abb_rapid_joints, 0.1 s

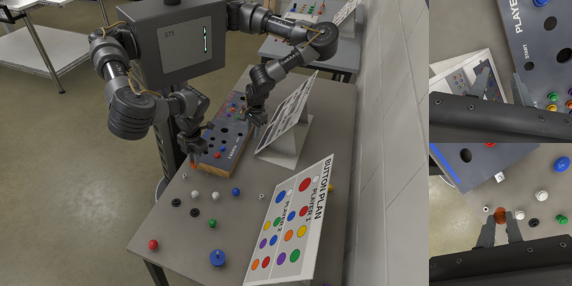R joints 91 14 -116 128 -68 -15 94, 357 -127 136, 1 0 -100, 95 30 0, 20. L joints 92 20 -124 132 -63 -21 109, 342 180 117, 0 0 -100, -100 -3 0, 40. Torso joints 880. Base. Camera 975 -429 907, -60 38 -70, 55 83 -1
T_ROB_R: MoveAbsJ [91.3,13.6,-116.4,128.0,-68.3,-14.9,94.0], vmax, fine, tool0;
T_ROB_R: g_MoveTo 20.3;
T_ROB_L: MoveAbsJ [91.7,20.0,-124.4,132.4,-62.9,-21.0,108.7], vmax, fine, tool0;
T_ROB_L: g_MoveTo 40.2;
Set_torso [880.3];
Set_base [0.0,0.0,0.0];

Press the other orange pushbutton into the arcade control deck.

T_ROB_R: MoveAbsJ [90.6,2.6,-115.9,129.4,-69.2,-15.5,104.4], vmax, fine, tool0;
T_ROB_R: g_MoveTo 0.3;
T_ROB_L: MoveAbsJ [91.4,20.0,-124.5,132.2,-62.9,-21.2,108.6], vmax, fine, tool0;
Set_torso [882.1];
